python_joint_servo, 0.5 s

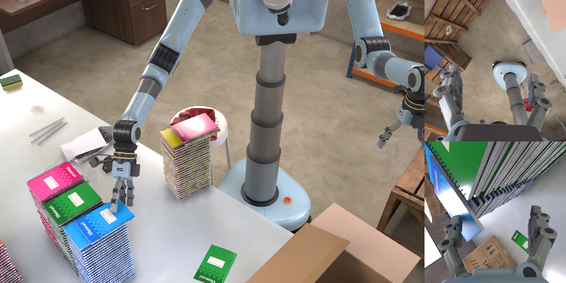R joints 29 33 50 -146 42 80, 624 -589 982, 65 -17 -74, -72 17 -67, 104. L joints 54 0 62 0 -115 0, 615 241 1143, 0 0 -100, 0 -100 0, 104. Torso joints 644. Camera 1495 -399 2036, -73 8 -68, 11 99 -1
right.servo_j([0.508, 0.573, 0.876, -2.543, 0.741, 1.405])
right.gripper.move(0.104)
left.servo_j([0.934, -0.001, 1.074, -0.002, -2.007, 0.000])
left.gripper.move(0.104)
torso.move(0.644)

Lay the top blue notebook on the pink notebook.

right.servo_j([0.447, 0.598, 0.956, -2.491, 0.704, 1.407])
left.servo_j([0.933, -0.002, 1.077, -0.002, -2.008, 0.000])
